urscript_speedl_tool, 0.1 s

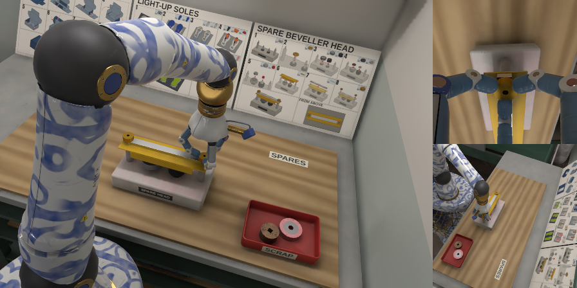R 45 586 581, 0 100 0, -73 0 -68, 20, tips 0 -18 131, 16 9 131, -16 9 131. Base. Camera 721, 9 67 73, 99 -13 0

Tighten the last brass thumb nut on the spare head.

speedl(in_tool([0.000, 0.000, 0.000, 0.01, 0.00, 0.79]), a=5)
rq_move(246)
set_thumb([0.000, 0.000, 0.000])
set_index([0.000, 0.000, 0.000])
set_middle([0.000, 0.000, 0.000])
set_base([0.000, 0.000, 0.00])
